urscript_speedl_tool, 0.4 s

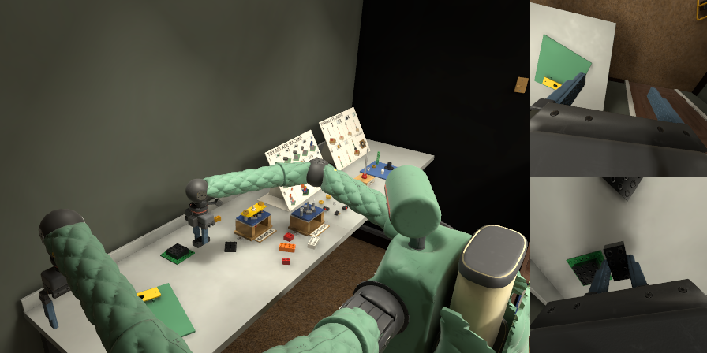R -230 920 1383, 1 100 0, 78 -1 -63, 31. L -410 692 754, 0 100 0, -64 0 -77, 110. Base. Camera 1009, 1 43 90, 100 -2 0

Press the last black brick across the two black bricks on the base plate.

speedl(in_tool([-0.094, -0.142, 0.027, -0.01, 0.01, -0.10]), a=5) # right
rq_move(214) # right
speedl(in_tool([-0.001, 0.002, 0.001, 0.00, 0.00, 0.00]), a=5) # left
rq_move(0) # left
set_base([0.000, 0.000, 0.000])
